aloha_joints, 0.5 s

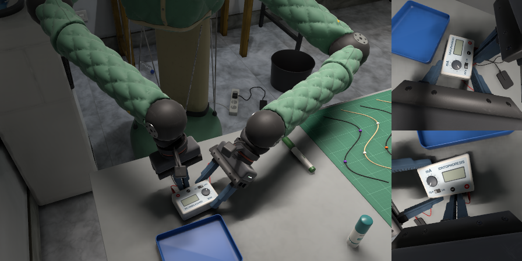R joints 88 -13 -101 54 99 -71 -162, 831 388 27, 0 16 -99, 73 -67 -11, 5. L joints 35 64 -37 100 85 -51 157, 830 454 24, 53 -47 -70, -67 -74 0, 65. Torso joints 596. Camera 1310 597 711, -68 -25 -69, -34 94 0
[0.617, 1.123, -0.647, 1.743, 1.483, -0.896, 2.747, 0.59, 1.543, -0.223, -1.768, 0.940, 1.721, -1.247, -2.823, 0.04, 0.596]

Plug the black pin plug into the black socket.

[0.616, 1.121, -0.646, 1.742, 1.501, -0.903, 2.726, 0.50, 1.545, -0.210, -1.769, 0.968, 1.713, -1.236, -2.807, 0.00, 0.596]
